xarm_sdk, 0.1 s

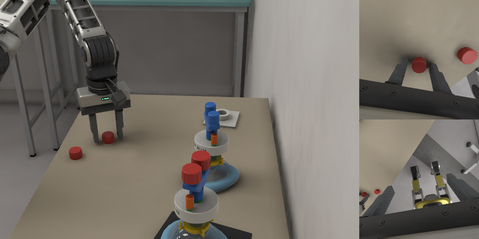R 341 19 275, 0 0 -100, 0 -100 0, 110. L 208 410 18, 0 1 -100, -43 -90 0, 46. Base. Camera 1017 -137 604, -62 60 -50, 70 71 -1
right.set_servo_cartesian([341.1, 18.8, 274.5, -180.0, 0.0, 0.0])
right.set_gripper_position(850)
left.set_servo_cartesian([208.1, 410.4, 17.9, -179.7, 0.2, -25.6])
left.set_gripper_position(353)
base.move(0.0, 0.0, 0.0)

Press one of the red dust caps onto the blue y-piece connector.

right.set_servo_cartesian([341.1, 18.8, 274.5, -179.9, 0.0, 0.0])
left.set_servo_cartesian([207.9, 410.4, 14.9, -179.6, 0.2, -25.6])
base.move(-0.1, -0.1, 0.0)
